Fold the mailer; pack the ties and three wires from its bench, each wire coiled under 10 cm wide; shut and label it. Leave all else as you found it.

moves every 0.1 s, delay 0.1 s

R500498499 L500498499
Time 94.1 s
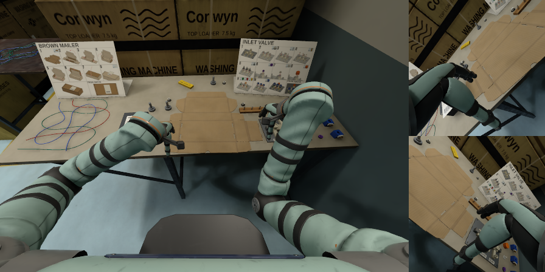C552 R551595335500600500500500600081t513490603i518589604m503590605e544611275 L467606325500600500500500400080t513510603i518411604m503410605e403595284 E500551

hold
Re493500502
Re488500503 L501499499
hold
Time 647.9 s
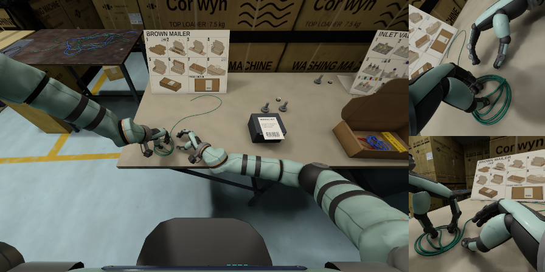C553 R471627339418555517498468595035t513515605i518563605m504564605e576598287 L455628336500600500437500422021t513477605i517444605m503443605e407522301 E500549

L497500497500556500500t500511500i500491500m500492500
L497500498500556500500t499508500i501494500m500494500
L497500498500556500500
L499500497500557500500t499506500
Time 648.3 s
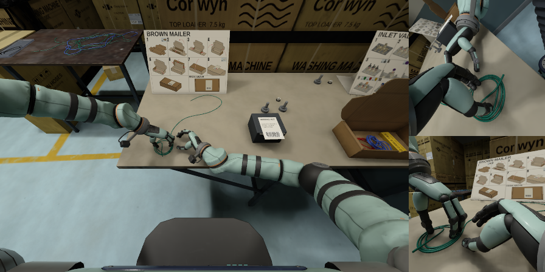C553 R471627339418555517498468595035t513516604i518563605m504564605e577598287 L455628336500600500400500494040t513487604i517434605m503434605e395534297 E500549

L500500497500557500500
L500500498500556501500
L500500498500556501500t499501500i500499500
L500500498500556501500t500494500i500503500m500501500e549502520
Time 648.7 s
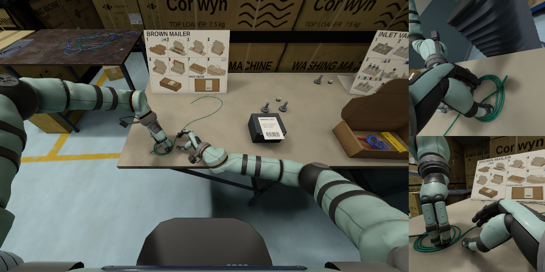C553 R471627339418555517498468595035t513516604i518563605m504564605e576598287 L454628335501600501430500571043t513489604i518433605m503433605e405542303 E500549

L500500497500556501500t500488499i500507500m500503500
L500500498500557502500t501484498i500510499m500505499
L500500498500557502500t500490498i500507499
L500500499501556501500t499508500i501496500m500499500
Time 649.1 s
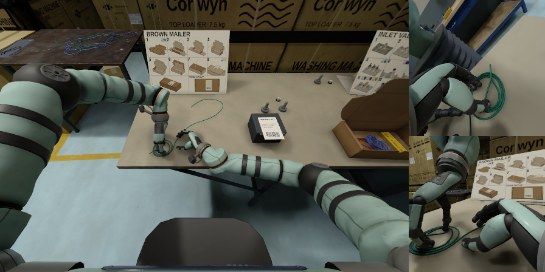C553 R471627339418555517498468595035t513516604i518563605m504564605e576598287 L454628334501600500507500600026t513477603i517440605m503436605e424541310 E500549

L500499499501556501500t499512501i501492501
L499499499501557502500i501491501
L499499500500557501500t500505501i501493501
L499499500500556501500t499504501i501494501
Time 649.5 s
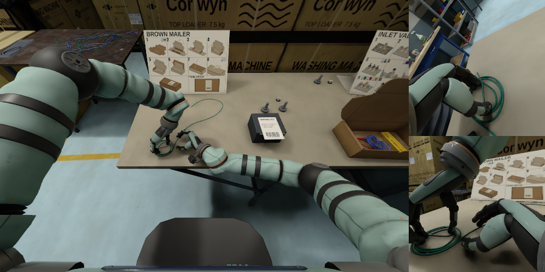C553 R471627339418555517498468595035t513516604i518563605m504564605e576598287 L454628334501600500579499561036t513484604i518436605m503435605e436535311 E500549

Rt496498500 L499500499501555501500t499504501i501495501
L500500499501556500500t499504500e504483497
L500500499500556500500t498504500e492488497
L500500499500556501500t497505500e481492498
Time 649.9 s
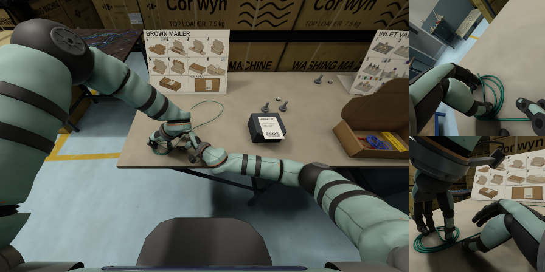C553 R471626339418555517498468595035t513516604i518563605m504564605e576598287 L454628334500600500598500481039t515485604i518433606m503434605e440525309 E500549

L500500500500556500500
L499500499500556500500
Rt497498500 L499500498500552500500i500499499e470495495
L499500498500532500500t497504500
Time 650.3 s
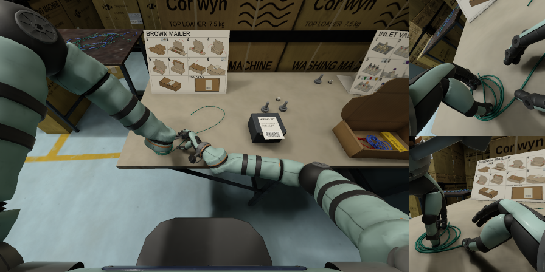C553 R471626339418555517498468595035t512516605i518563605m504564605e576598287 L454628334499600500551500414040t514486604i518433606m503434605e433520308 E500549

L499500499501511499500t497504500
Lt496504500
hold
Rt498498500 L499500499500496500500t498500500i500501500m500502500
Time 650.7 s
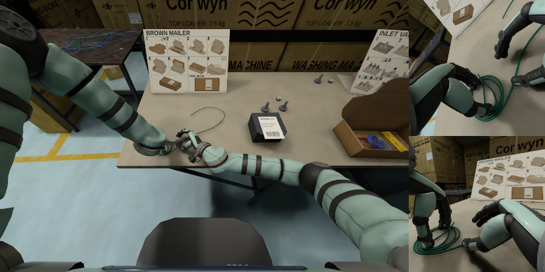C553 R471626339418555517498468595035t512516605i518563605m504564605e576598287 L454628334500600500534500406040t513487604i518434605m503434605e427519307 E500549

L499499500500478500500t499496500i500504500m500504500
L499498500501459500500t500495500m500504500
L500495500501452500500i500504500m500504500
L500490499500452500500t501496500i500504500
